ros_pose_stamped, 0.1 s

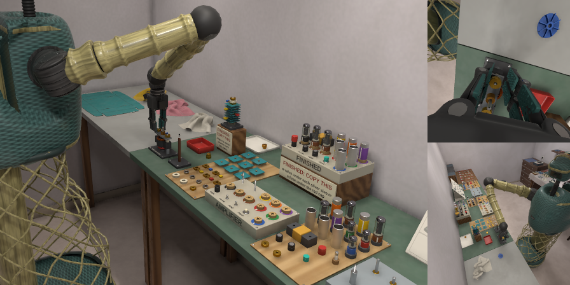R 536 -16 108, -1 0 -100, 100 -2 -1, 30. Base. Camera -320 -1737 819, 52 77 -38, 83 -55 2
pose: {position: {x: 0.5364, y: -0.0156, z: 0.1084}, orientation: {x: -0.712, y: -0.702, z: 0.005, w: 0.005}}
gripper: {position: 0.0297}
base: {forward: 0.0000, left: 0.0000, turn_left: 0.000}

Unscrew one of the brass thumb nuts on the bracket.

pose: {position: {x: 0.5392, y: -0.0429, z: 0.1083}, orientation: {x: -0.711, y: -0.703, z: 0.003, w: 0.004}}
gripper: {position: 0.0291}
base: {forward: 0.0002, left: 0.0000, turn_left: 0.000}
